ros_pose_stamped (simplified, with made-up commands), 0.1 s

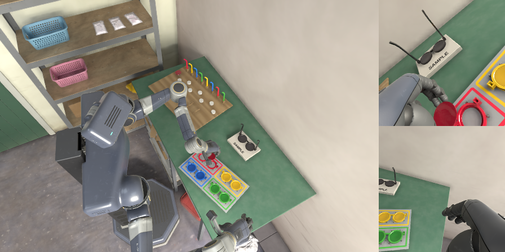R 421 -397 308, 1 39 -92, 100 6 3, 96, tips 15 -12 123, 21 106 124, 4 106 125, -13 107 122, -28 104 102. L 491 1 67, 0 0 -100, -97 -26 0, 42, tips 15 -18 124, 24 -75 125, 6 -75 125, -10 -40 64, -21 -39 57. Base. Camera 214 -544 1274, 14 53 -83, 97 -26 0
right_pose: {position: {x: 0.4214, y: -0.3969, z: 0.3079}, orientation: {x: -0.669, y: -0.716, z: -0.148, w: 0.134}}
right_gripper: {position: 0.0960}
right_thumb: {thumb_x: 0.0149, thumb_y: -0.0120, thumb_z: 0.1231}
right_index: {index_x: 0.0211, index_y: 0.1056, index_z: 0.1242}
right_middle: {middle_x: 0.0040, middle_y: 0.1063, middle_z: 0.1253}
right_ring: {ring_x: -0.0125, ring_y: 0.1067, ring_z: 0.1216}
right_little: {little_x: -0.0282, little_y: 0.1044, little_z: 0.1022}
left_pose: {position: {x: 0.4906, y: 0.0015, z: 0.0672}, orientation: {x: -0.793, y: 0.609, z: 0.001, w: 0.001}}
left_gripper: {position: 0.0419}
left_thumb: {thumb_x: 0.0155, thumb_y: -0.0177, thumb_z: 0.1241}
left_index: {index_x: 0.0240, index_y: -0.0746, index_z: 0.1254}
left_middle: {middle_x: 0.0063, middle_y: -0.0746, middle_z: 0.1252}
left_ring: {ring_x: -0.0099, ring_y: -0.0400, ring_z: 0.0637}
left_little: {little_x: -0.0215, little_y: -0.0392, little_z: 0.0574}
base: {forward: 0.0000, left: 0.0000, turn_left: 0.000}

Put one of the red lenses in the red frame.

right_pose: {position: {x: 0.4214, y: -0.3966, z: 0.3078}, orientation: {x: -0.669, y: -0.716, z: -0.148, w: 0.133}}
left_pose: {position: {x: 0.4891, y: -0.0260, z: 0.0550}, orientation: {x: -0.777, y: 0.629, z: 0.000, w: -0.002}}
left_gripper: {position: 0.0270}
left_thumb: {thumb_x: 0.0154, thumb_y: -0.0197, thumb_z: 0.1238}
left_index: {index_x: 0.0240, index_y: -0.0739, index_z: 0.1253}
left_middle: {middle_x: 0.0063, middle_y: -0.0727, middle_z: 0.1247}
left_ring: {ring_x: -0.0100, ring_y: -0.0401, ring_z: 0.0639}
left_little: {little_x: -0.0211, little_y: -0.0392, little_z: 0.0580}
base: {forward: -0.0001, left: -0.0002, turn_left: 0.000}
